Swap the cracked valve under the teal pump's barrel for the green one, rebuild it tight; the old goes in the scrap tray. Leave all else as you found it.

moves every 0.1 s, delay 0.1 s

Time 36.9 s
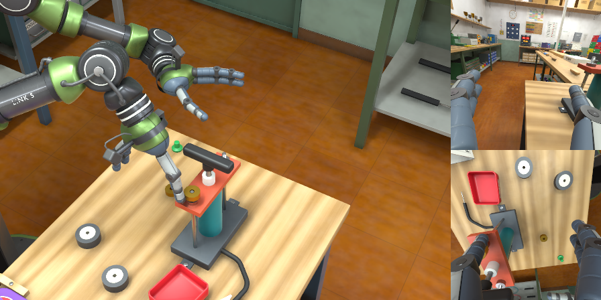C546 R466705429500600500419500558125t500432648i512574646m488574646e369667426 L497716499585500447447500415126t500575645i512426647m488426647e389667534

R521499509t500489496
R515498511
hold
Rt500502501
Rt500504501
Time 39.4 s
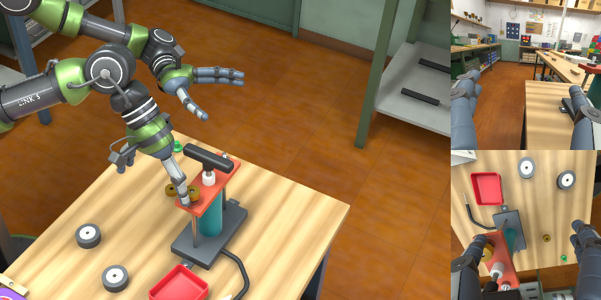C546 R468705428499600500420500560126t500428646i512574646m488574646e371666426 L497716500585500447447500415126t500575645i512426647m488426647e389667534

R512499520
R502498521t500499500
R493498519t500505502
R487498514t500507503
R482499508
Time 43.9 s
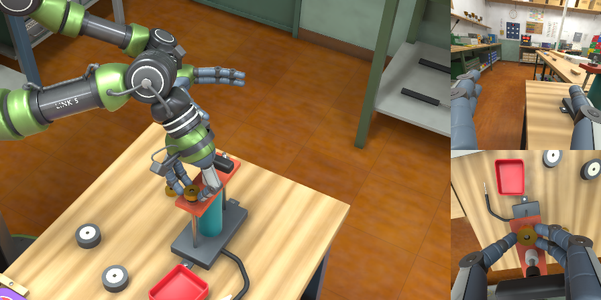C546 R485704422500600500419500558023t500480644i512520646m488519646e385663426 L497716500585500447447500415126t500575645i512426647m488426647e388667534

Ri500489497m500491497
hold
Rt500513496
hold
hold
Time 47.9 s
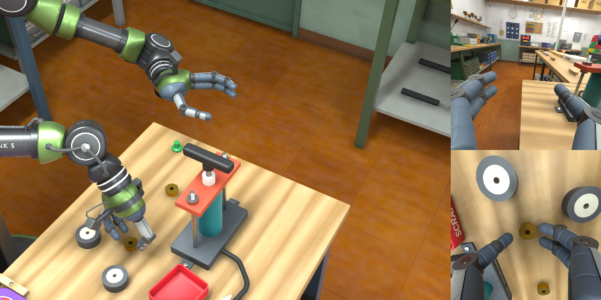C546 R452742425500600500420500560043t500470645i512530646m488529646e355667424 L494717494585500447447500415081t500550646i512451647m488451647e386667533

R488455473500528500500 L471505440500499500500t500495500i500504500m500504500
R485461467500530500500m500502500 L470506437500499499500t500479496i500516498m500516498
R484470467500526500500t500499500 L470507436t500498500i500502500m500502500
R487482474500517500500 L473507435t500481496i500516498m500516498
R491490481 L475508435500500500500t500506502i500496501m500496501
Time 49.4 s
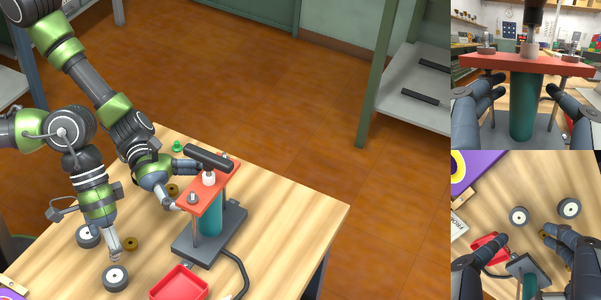C546 R445725410500600500451500587052t500465645i512534646m488534647e350667424 L490722435586500449449500414059t500539646i512463647m488463647e399664518

hold
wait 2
R499499500
hold
L500500501
hold
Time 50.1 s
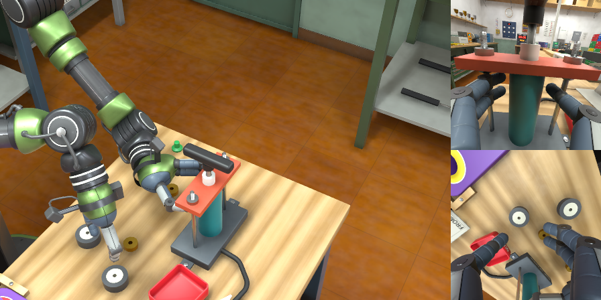C546 R445725409500600500450500587052t500465645i512534646m488534647e350667424 L490722435586500449449500414059t500539646i512463647m488463647e400664517

hold
hold
Lt500496500i500504500m500504500
Lt500495500i500505500m500505500
Lt500495500i500505500m500505500
Lt500495500i500505500m500505500
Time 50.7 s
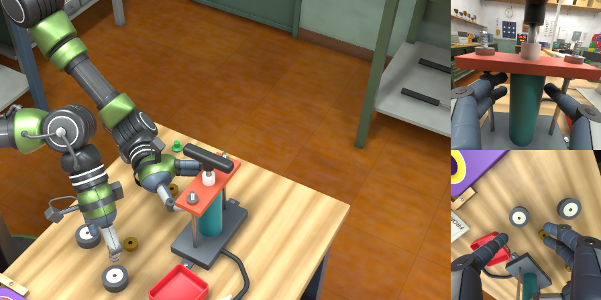C546 R445725409500600500450500587052t500465645i512534646m488534647e350667424 L490723435586500449449500414053t500535646i512466647m488466647e401664517

Lt500495500i500505500m500505500
Lt500499500i500505500m500505500
Li500505500m500505500
Lt500490498i500507499m500507499
Lt500471490i500520494m500520494
Lt500456478i500532487m500532487
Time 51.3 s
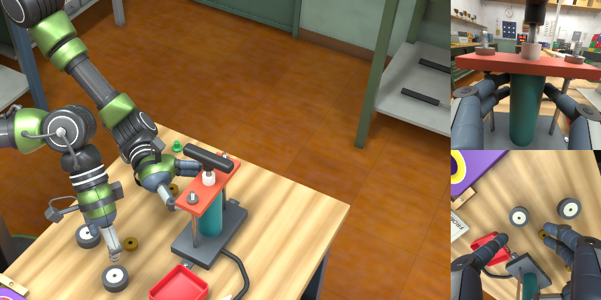C546 R445725409500600500450500587052t500465645i512534646m488534647e350667424 L490723435586500449449500414044t500533646i512471647m488471647e401664517

L499498500t500454474i500536484m500536484
L499494501i500538484m500538484
L499488501t500457477
L499482502i500539483m500539483
L498478502
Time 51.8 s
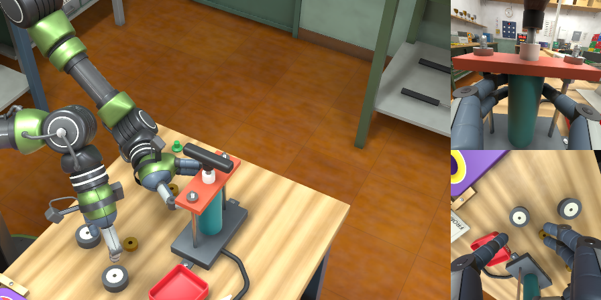C546 R445725409500600500451500587052t500465645i512534646m488534647e350667424 L491721435586500449449500414041t500529644i512471647m488471647e399664518

L499475501
L499476501
L499477501
L498481501
L493487504
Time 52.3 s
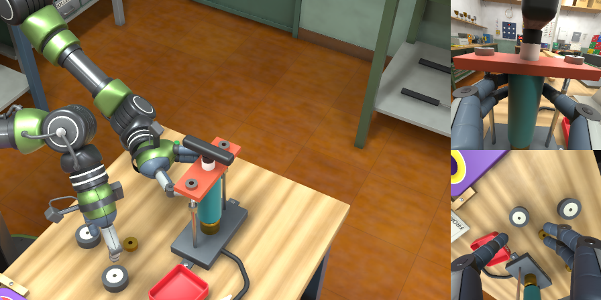C546 R445725409500600500450500587052t500465645i512534646m488534647e350667424 L490712435586500449449500414041t500529644i512471647m488471647e393666523

L486493507
L475497514
L467498522
L466498532
R499499502 L474498541
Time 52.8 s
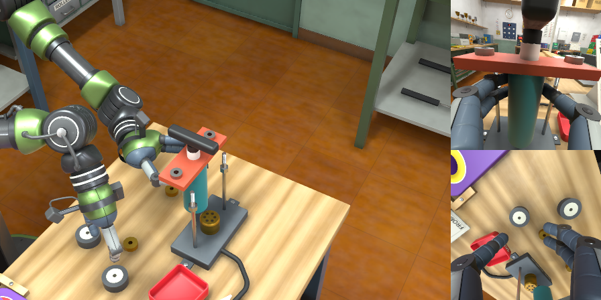C546 R445725409500600500450500587052t500465645i512534646m488534647e350667424 L482710441586500449449500414041t500529644i512471647m488471647e384667529

R502499506 L492498548
R506500513 L510498552
R512501526 L524498553
R517502538 L530499553
R522503552 L531499553
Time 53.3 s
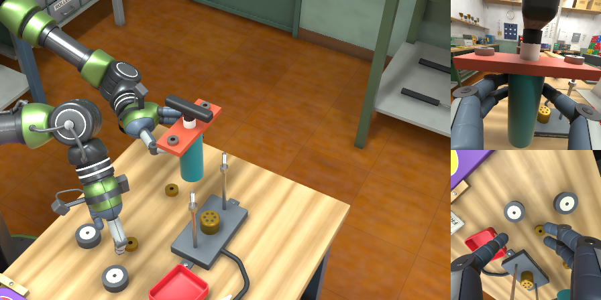C546 R448725415500600500451500587052t500465645i512534646m488534647e352667424 L482709462586500449449500414041t500529644i512471647m488471647e374667535

R525504561 L531499553
R531505563 L530498553
R538506557 L530498553
R549505539 L530498553
R556504521 L530498553
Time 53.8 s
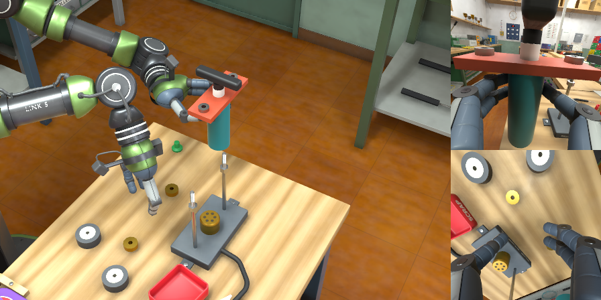C546 R462727440500600499451501587052t500465645i512534646m488534647e368667428 L496709485586500449449500414041t500529644i512471647m488471647e381667532

R556502501 L531498552
R550500488 L530498552
R543499480 L529498550t500458479
R536498478 L526498546
R528498481 L520497536
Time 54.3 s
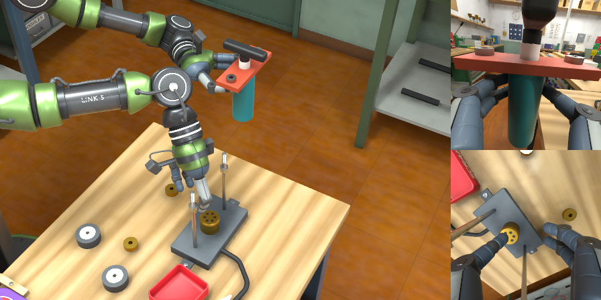C546 R485728439500600500451500587052t500465645i512534646m488534647e391661433 L510710508586500449449500414041t500529644i512471647m488471647e396666535

R519498486 L513497525
R510499492 L506497512
L502497504
hold
hold
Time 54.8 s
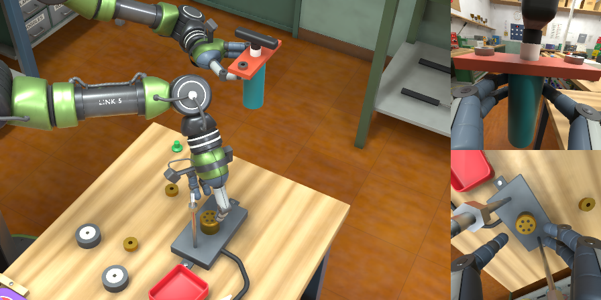C546 R492728435500600500450500587052t500465645i512534646m488534647e399657433 L515710517586500449449500414041t500529644i512471647m488471647e405664540

hold
hold
hold
hold
L498497498
hold
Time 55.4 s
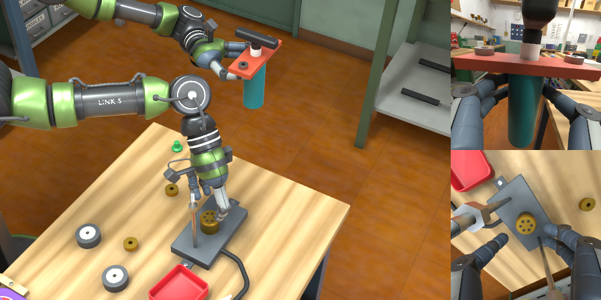C546 R492728435500600500450500587052t500465645i512534646m488534647e399657433 L515709517586500449449500414041t500529644i512471647m488471647e405664540

hold
hold
hold
R499505499
R499511499
R498520499
